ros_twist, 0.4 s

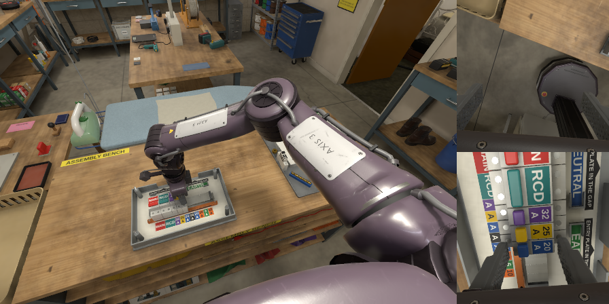R 518 5 956, 0 0 -100, 100 -6 0, 54. L 367 432 1220, 0 0 -100, 22 -98 0, 110. Base. Head -21 49. Camera 130 -24 1592, 61 -23 -75, -35 -94 0

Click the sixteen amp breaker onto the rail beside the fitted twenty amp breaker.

right_twist: {linear: {x: 0.015, y: -0.137, z: 0.114}, angular: {x: -0.01, y: 0.00, z: -1.19}}
right_gripper: {position: 0.062}
left_twist: {linear: {x: -0.001, y: 0.000, z: 0.000}, angular: {x: 0.00, y: 0.00, z: 0.00}}
left_gripper: {position: 0.110}
cmd_vel: {linear: {x: 0.000, y: 0.000}, angular: {z: 0.000}}
head: {pan: 0.00, tilt: 0.00}
